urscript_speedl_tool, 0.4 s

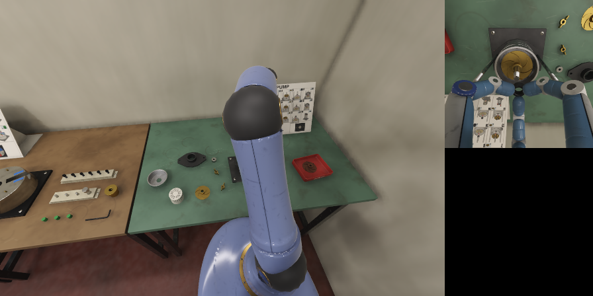R 134 516 525, -1 100 1, -93 -1 37, 14, tips 0 -15 131, 13 8 131, -13 7 131. Base. Head -9 49. Camera 1617, 0 75 66, 100 0 0

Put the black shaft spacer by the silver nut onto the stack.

speedl(in_tool([0.001, -0.008, 0.028, 0.00, 0.00, 0.00]), a=5)
rq_move(255)
set_thumb([0.000, 0.000, 0.000])
set_index([0.000, 0.000, 0.000])
set_middle([0.000, 0.000, 0.000])
set_base([0.000, 0.000, 0.000])
set_head([0.00, 0.00])
